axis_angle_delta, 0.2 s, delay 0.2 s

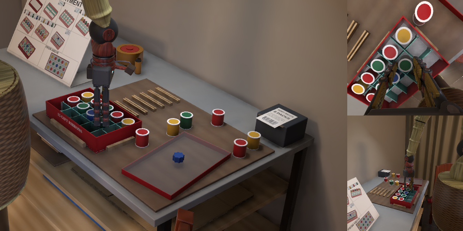R 410 -149 69, 0 0 -100, -80 -60 0, 44. Base. Camera -626 -1236 913, 69 54 -49, 64 -76 7

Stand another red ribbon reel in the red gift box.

position: 2.7 -4.9 3.6; rotation: 0.00 0.02 -1.00 10.9; gripper: 5.3
base: 0.0 0.0 0.0
